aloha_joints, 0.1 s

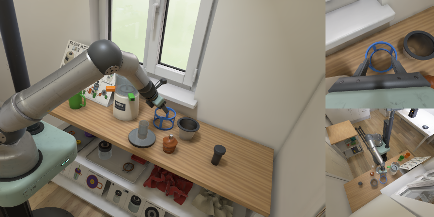R joints -34 47 45 101 -98 25 -101, 309 614 118, 25 59 -77, 92 -40 0, 64. Torso joints 474. Camera 656 -303 749, -29 79 -54, 89 43 14
[-0.598, 0.829, 0.779, 1.767, -1.709, 0.429, -1.769, 0.59, 0.474]

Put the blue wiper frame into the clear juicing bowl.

[-0.607, 0.848, 0.763, 1.765, -1.776, 0.428, -1.709, 0.59, 0.474]
